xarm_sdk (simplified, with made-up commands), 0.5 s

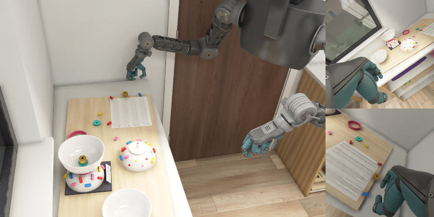R 276 -595 102, -17 25 -95, 72 -63 -30, 11, tips 17 28 107, 17 66 107, 6 43 74, -10 40 66. L 565 204 314, 0 0 -100, -77 64 0, 40, tips 15 -19 125, 23 -74 125, 6 -74 125, -10 -40 66. Base. Camera 1455 454 1183, -62 -46 -63, -62 78 4
right.set_servo_cartesian([276.4, -594.8, 102.5, -162.7, -4.2, 47.7])
right.set_gripper_position(102)
right.move_thumb(17.4, 28.2, 106.6)
right.move_index(17.4, 66.0, 107.3)
right.move_middle(6.0, 43.4, 74.2)
right.move_ring(-9.8, 40.1, 66.5)
left.set_servo_cartesian([564.8, 203.6, 313.8, -180.0, 0.0, -130.1])
left.set_gripper_position(355)
left.move_thumb(14.7, -19.2, 124.6)
left.move_index(23.3, -74.1, 125.4)
left.move_middle(6.1, -74.5, 124.8)
left.move_ring(-10.2, -40.3, 66.2)
base.move(0.0, 0.0, 0.0)

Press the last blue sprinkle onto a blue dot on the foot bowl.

right.set_servo_cartesian([271.2, -587.1, 40.4, -180.6, -8.3, 62.4])
right.set_gripper_position(105)
right.move_thumb(17.5, 28.1, 106.6)
right.move_index(17.3, 65.9, 107.2)
right.move_middle(6.0, 44.2, 74.3)
right.move_ring(-9.8, 40.1, 65.8)
left.set_servo_cartesian([564.7, 203.7, 313.8, -180.0, 0.0, -130.1])
left.set_gripper_position(352)
left.move_thumb(14.7, -19.5, 123.9)
left.move_index(23.3, -74.3, 125.5)
left.move_middle(6.0, -74.7, 124.9)
left.move_ring(-10.3, -40.3, 65.7)
